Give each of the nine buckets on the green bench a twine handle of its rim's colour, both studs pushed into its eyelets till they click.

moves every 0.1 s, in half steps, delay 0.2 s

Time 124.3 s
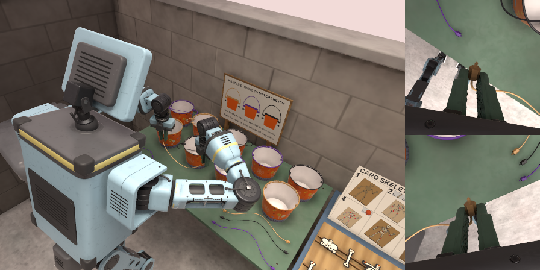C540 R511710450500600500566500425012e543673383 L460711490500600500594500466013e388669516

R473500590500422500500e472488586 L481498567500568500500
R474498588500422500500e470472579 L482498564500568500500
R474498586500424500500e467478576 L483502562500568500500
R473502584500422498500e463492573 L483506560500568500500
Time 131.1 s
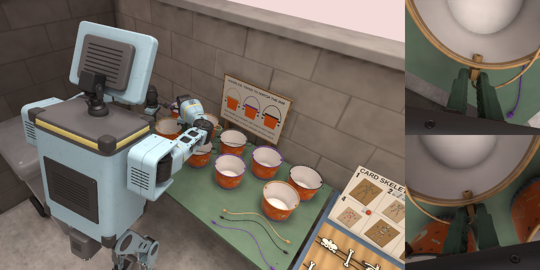C540 R482743544500600500532500595012e507681472 L434743562500600500468500405013e362681534

hold
hold
R498502500
hold
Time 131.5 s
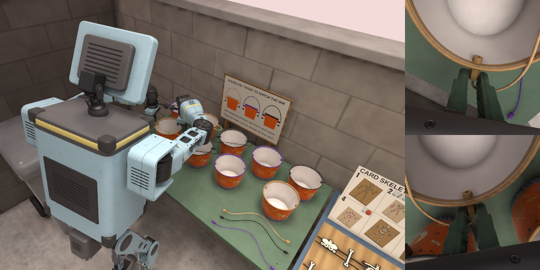C540 R482743544500600500532500595012e507681472 L434744562500600500468500405013e363681534

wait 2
R491502502 L509502496
R486500505 L516502496
R482500506500498500500e488492507 L518500494
R480500505 L518500492
R484500504 L514500493
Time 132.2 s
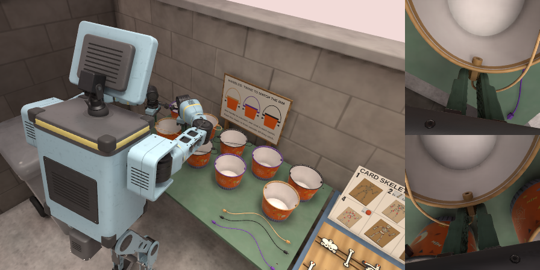C540 R481743544501600500533500595012e506681472 L435744562499600501468500405013e364681534

L514500495499500498500
R494500500 L505500497
R500500498 L499500498
R502500499 L496500499
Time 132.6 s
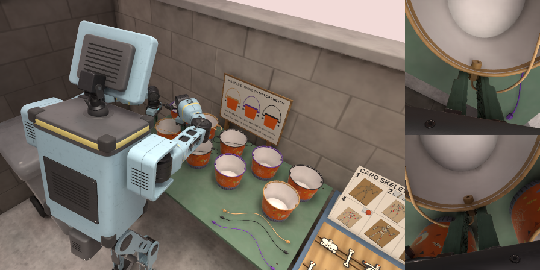C540 R481743545502600499532500595012e505680473 L435744562498600501469500405013e365681533

hold
hold
R502502499500500500514 L498500501500500500514
R502502499500500500513 L498500501500500500513
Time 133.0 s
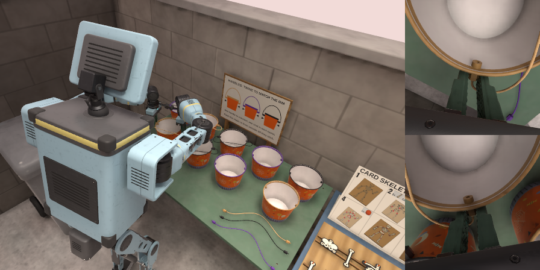C540 R480743544500600500532500595012e506680472 L435744562500600500468500405012e364681533

hold
hold
R502498500
R502486499 L498488500
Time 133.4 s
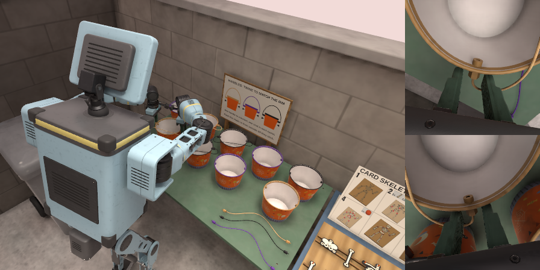C540 R481743544500600500532500595025e507681472 L435744562500600500468500405025e364681534

R502472499500502500500 L498472501500498500500
R502460499500506500500 L498460501500494500500
R500456498500514500500 L498458500500488500500
R498450500500532500500 L498454500500468500500
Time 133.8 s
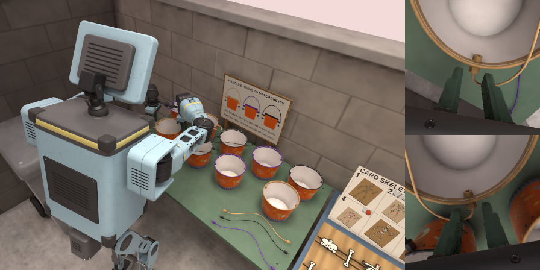C540 R481738544500600500534500594025e508678472 L434739562500600500470500405025e363679534

R494452499500552500500 L492454498500448502500
R481464493500568500500e501482502 L472462495500434502500e472482505
R467474485502574500500 L452474492500428500500e447488505
R455484481502578500500 L435484488500424500500
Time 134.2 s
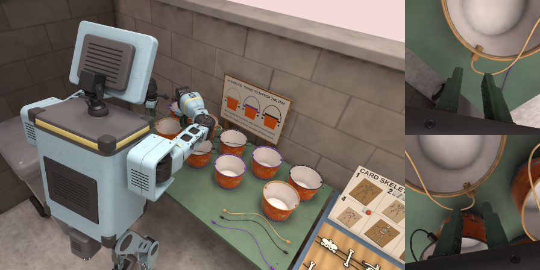C540 R480729544500600500559500581025e509675472 L433730562500600500498500400025e362676535

R450488479502578500500 L427490486500424500500
R446494476500578500500 L423494487500424500500
R444498476500578500500 L419496486500424502500
R444500476502578500500e488510505 L419498484498424501500
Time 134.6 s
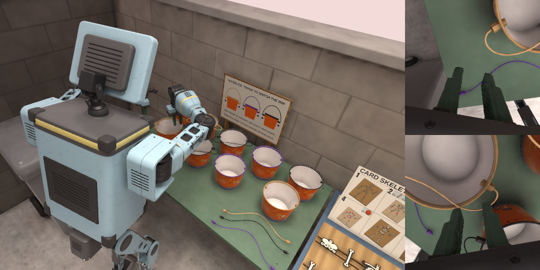C540 R469725539500600500596500529025e508675472 L417726559500600501558501418025e343676534

R446500476502578500500e488508505 L421502484498424500500
R448502477502578500500e484512504 L423502485500424500500e425496477
R448504477501578502500e482514506 L425502485500424500500e428492474
R450504477501578502500 L427504486500424500500
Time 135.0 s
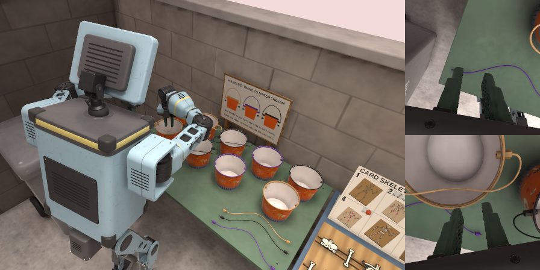C540 R459725534501600500598499478025e506677473 L402726556500600501590500456025e331677532

R451506480502578500500 L427506488498424501500
R451506480502578500500 L429506488498424501500
R453508480501578502500 L431506487500424500500
R455510481501576502500e478518505 L433510487500426500500
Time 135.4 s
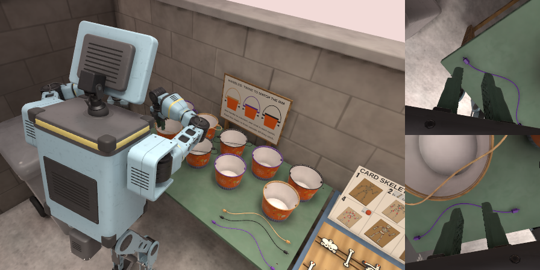C540 R448726529500600500569500428025e502680474 L386727553500600500599500512025e316676526

R455514481500578500500e476518504 L433516487500426500500
R455524481500578500500e472526503 L435524488500424500500
R457536481502576500500 L439534489500424500500
R461552482502570500500 L449552491500430500500
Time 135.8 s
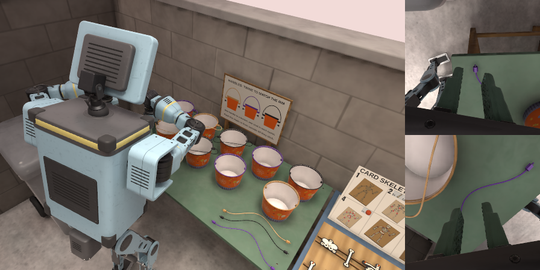C540 R437730524500600500511500401025e495686475 L369731550500600501573499569025e300674515

R468566486502562500500 L461568492498440500500
R478566490502546500500 L472566495498456501500
R485552492500532500500 L482550498500470502500
R493528496500516500500 L492528498502484500500
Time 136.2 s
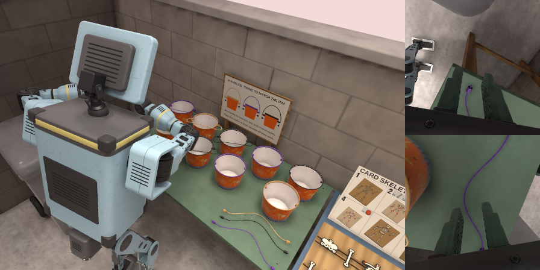C540 R431741521500600500469500405025e491694474 L360742548500600500538500592025e295675510

hold
R500500500
hold
B499500499
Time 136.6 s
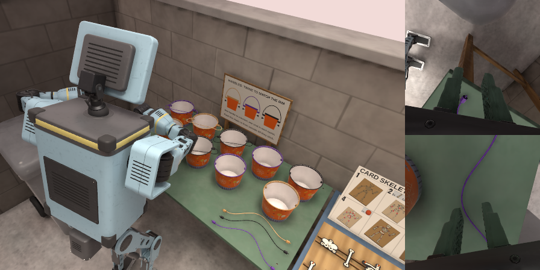C540 R429746521500600500460500409025e489698473 L359747548500600501529500596025e294676509

B495500490
B487499473
B478499455
B471499444
B469499439
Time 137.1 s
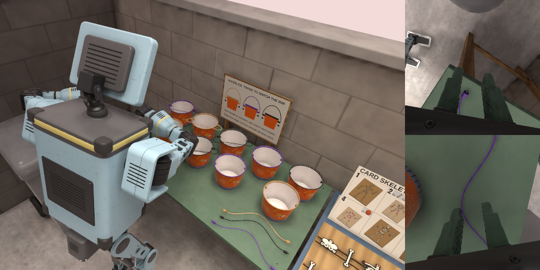C540 R433746516500600500455500411025e490698468 L365747547500600500534500594025e296676511

B471499442
B476499452
B484499468
B494499486
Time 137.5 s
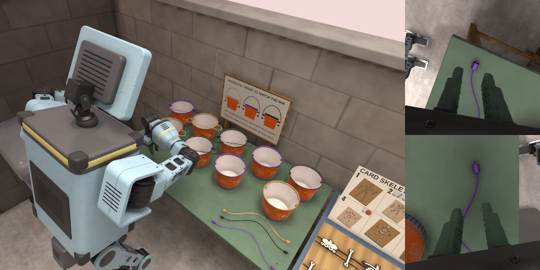C540 R444746498500600500440500420025e492698441 L382747540500600501550500587025e308676517

hold
hold
hold
hold
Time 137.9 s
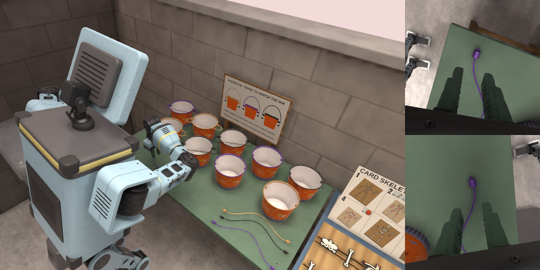C540 R447746494500600500437500422025e491698432 L386747539500600501553500585025e313676519

hold
hold
hold
R501526496500498500500 L506526501500508500500
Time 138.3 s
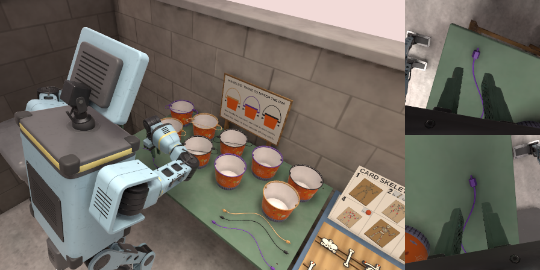C540 R446746494500600500437500422025e491698433 L386747539500600501553500585025e313676519

R502554492500496500500 L512552503500514500500
R502574492500494500500 L512572501498514500500
R503578497 L510578502498510500500
R500574498500498500500 L506574501500506500500
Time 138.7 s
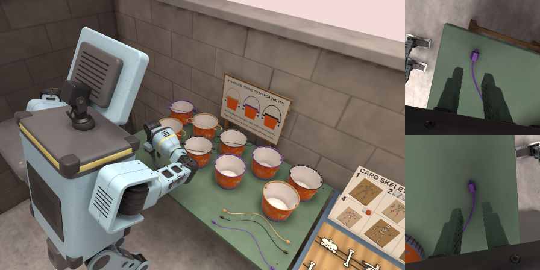C540 R447756493500600500439500421025e491703430 L388756540500600500560500580025e316680520

R500562498e489518493 L502560500
R500544500 L500546500
R500532500 L500532498
R500516500 L500516500
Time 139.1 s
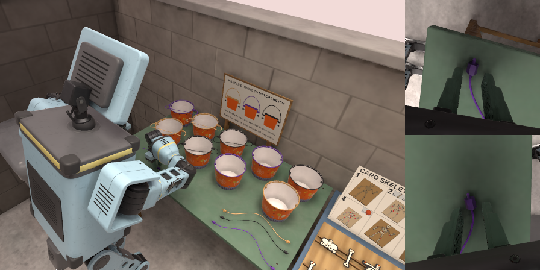C540 R447768493500600500440500420025e488707429 L388769540500600500562500579025e319685520

R500506500
hold
hold
R500504500500500500475 L500504500498500500475
hold
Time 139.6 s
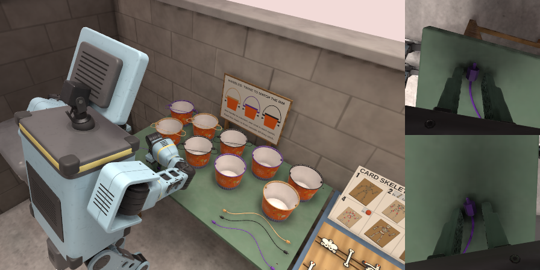C540 R447771493500600500440500420025e487708428 L388772540500600501562500579025e320687520

hold
hold
hold
hold
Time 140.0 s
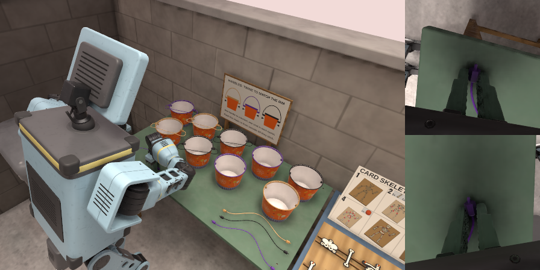C540 R446771493499600500440499420012e488708428 L388772540500600500562500579013e320687520

R503496503 L500496500
R503482503 L500482500
R501460502500498500500 L500460500
R500440500500496500500 L500440498500502500500
R498422500500488500500e517464515 L499422498500510500500
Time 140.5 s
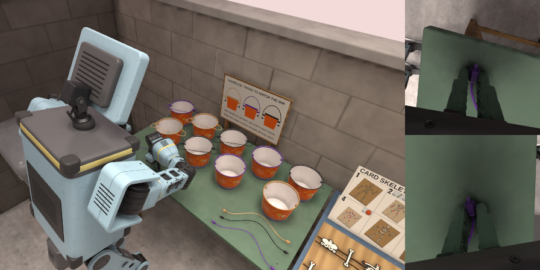C540 R447769493500600500440500420012e488708428 L388770540500600500562500579012e319686520

R498406501498476500500e518452519 L500406498500520500500
R497392503498460500500e517444523 L502394499500530502500
R493386504498446500500e512438526 L505386497500540502500
R497386503498436500500e511434523 L508384492500548500500
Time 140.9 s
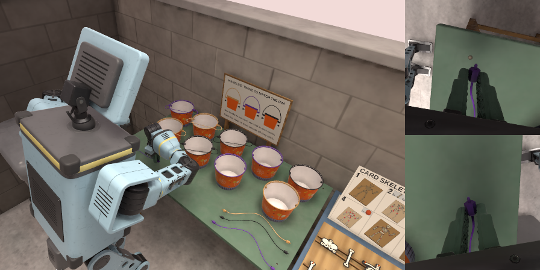C540 R447753493500600501448501415012e492701431 L389754539501600500568499574012e316680520

R503390503498430500500e517418521 L513390489500552500500
R518400500498428501500e528412511 L527402484500554502500
R536418497498426501500e538410497 L543420478500556502500
R553436493498424500500e543428484 L559436471500556500500
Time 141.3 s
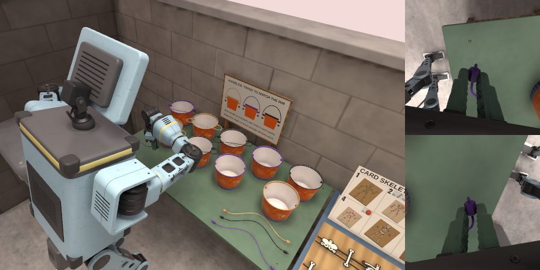C540 R447726494500600501499501400012e497681436 L391726538500600501591499542012e317672522

R567452488498424500500e544454474 L570450466500556500500e569494530
R578466484496426501500 L580466460500556502500e583496531
R589474483498424500500 L589474456500556500500
R598486481498424500500 L597486450498556500500
